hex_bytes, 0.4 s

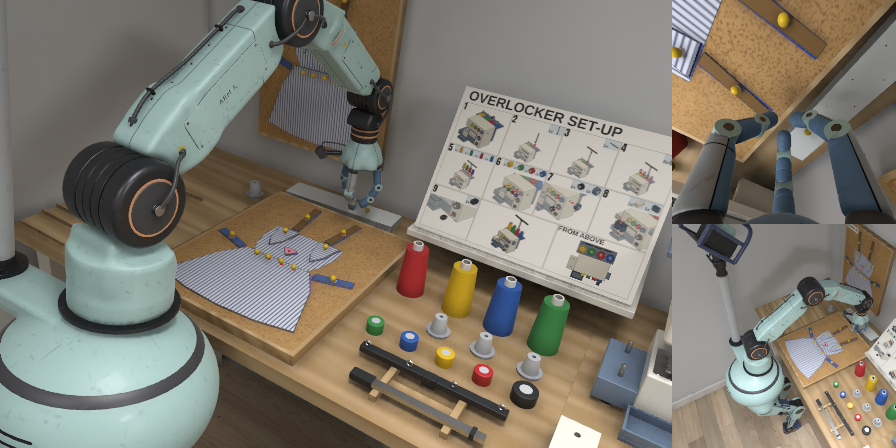R 102 614 1204, -1 100 -1, 40 2 92, 17, tips 0 -17 147, 14 8 147, -14 8 147. Base. Camera 668, 5 49 87, 100 -9 0

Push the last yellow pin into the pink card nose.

769A3087B80C7FD968E02800800800800800800800800800800800800
